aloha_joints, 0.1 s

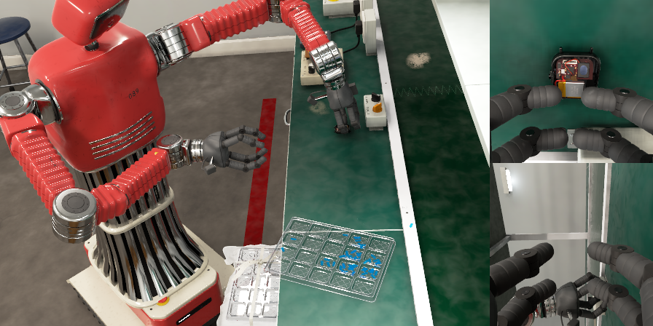R joints 86 11 -101 118 -24 -64 -85, 500 199 112, 71 71 0, 0 0 -100, 28, tips 18 -22 147, 18 22 147, -18 22 146, -18 -22 146. L joints 129 79 -123 106 -102 77 162, 518 520 17, 19 19 -96, -70 72 0, 14, tips 18 15 130, 18 -15 132, -18 -10 128, -18 9 128. Torso joints 245. Camera 1533 -552 1050, -66 44 -61, 63 77 -13
[2.256, 1.382, -2.142, 1.852, -1.789, 1.351, 2.831, 0.11, 0.018, 0.015, 0.130, 0.018, -0.015, 0.132, -0.018, -0.010, 0.128, -0.018, 0.009, 0.128, 1.495, 0.200, -1.770, 2.061, -0.418, -1.125, -1.482, 0.22, 0.018, -0.022, 0.147, 0.018, 0.022, 0.147, -0.018, 0.022, 0.146, -0.018, -0.022, 0.146, 0.245]

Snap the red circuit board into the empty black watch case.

[2.252, 1.380, -2.142, 1.853, -1.791, 1.347, 2.835, 0.00, 0.018, 0.010, 0.128, 0.018, -0.009, 0.128, -0.018, -0.010, 0.128, -0.018, 0.009, 0.128, 1.495, 0.201, -1.770, 2.061, -0.418, -1.125, -1.482, 0.23, 0.018, -0.022, 0.147, 0.018, 0.022, 0.147, -0.018, 0.022, 0.146, -0.018, -0.022, 0.146, 0.245]
